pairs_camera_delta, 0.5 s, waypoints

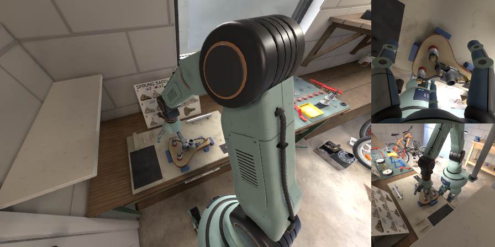R -66 74 682, 0 63 77, 95 -24 20, 142, tips 0 -82 147, 70 41 147, -70 41 147. Base. Head -22 51. Camera 709, 0 -63 -77

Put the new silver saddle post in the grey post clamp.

position x=+11 y=-19 z=+4 rotation rx=+0.1 ry=+3.5 rz=+4.3 grip=-33 thumb thumb_x=+0 thumb_y=+18 thumb_z=-1 index index_x=-18 index_y=-11 index_z=-1 middle middle_x=+18 middle_y=-10 middle_z=-1 | head pan=+0.1 tilt=+0.0
